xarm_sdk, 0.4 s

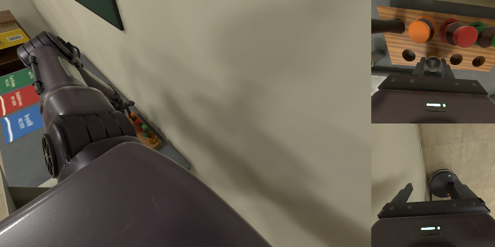R 155 -466 251, 0 0 -100, -100 0 0, 110. L 178 656 75, 0 0 -100, 1 -100 0, 39. Base. Head 48 54. Camera 101 55 803, 40 43 -81, 74 -67 0
right.set_servo_cartesian([155.1, -465.7, 251.2, 179.9, -0.1, -90.1])
right.set_gripper_position(850)
left.set_servo_cartesian([177.8, 656.3, 74.7, 179.8, 0.2, 0.8])
left.set_gripper_position(302)
base.move(0.0, 0.0, 0.0)
head.move(47.6, 53.9)

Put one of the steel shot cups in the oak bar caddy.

right.set_servo_cartesian([155.2, -465.8, 251.2, 179.9, -0.2, -90.1])
left.set_servo_cartesian([177.2, 657.0, 67.1, 179.7, 0.3, 0.9])
left.set_gripper_position(265)
